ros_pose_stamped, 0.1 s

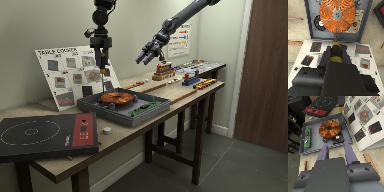R 519 37 991, 6 84 -54, 100 -7 0, 46. L 584 264 1003, -1 0 -100, 10 100 0, 31. Base. Camera -270 1019 1195, 59 -75 -30, -78 -62 2
right_pose: {position: {x: 0.5185, y: 0.0371, z: 0.9908}, orientation: {x: -0.643, y: -0.599, z: -0.348, w: 0.326}}
right_gripper: {position: 0.0462}
left_pose: {position: {x: 0.5836, y: 0.2640, z: 1.0028}, orientation: {x: -0.050, y: -0.999, z: 0.000, w: 0.003}}
left_gripper: {position: 0.0308}
base: {forward: 0.0000, left: 0.0000, turn_left: 0.000}

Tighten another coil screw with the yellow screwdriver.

right_pose: {position: {x: 0.5181, y: 0.0369, z: 0.9907}, orientation: {x: -0.642, y: -0.599, z: -0.349, w: 0.327}}
left_pose: {position: {x: 0.5828, y: 0.2640, z: 0.9999}, orientation: {x: -0.297, y: -0.955, z: -0.001, w: -0.004}}
left_gripper: {position: 0.0000}
